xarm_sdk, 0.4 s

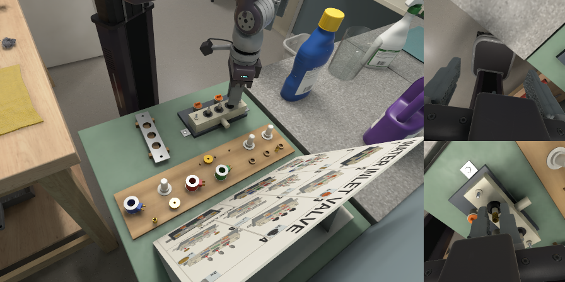R 429 -222 80, -1 0 -100, 53 -85 0, 18. L 411 49 186, 0 0 -100, 0 -100 0, 94. Base. Camera 580 -714 536, -22 57 -79, 87 49 11
right.set_servo_cartesian([429.0, -222.3, 79.7, -179.9, 0.4, 31.8])
right.set_gripper_position(166)
left.set_servo_cartesian([410.8, 49.3, 185.7, -179.9, 0.1, 0.0])
left.set_gripper_position(850)
base.move(0.0, 0.0, 0.0)

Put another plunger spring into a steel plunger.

right.set_servo_cartesian([429.7, -238.7, 108.0, -179.9, 0.4, 30.5])
right.set_gripper_position(147)
left.set_servo_cartesian([410.6, 49.3, 185.8, -180.0, 0.1, 0.0])
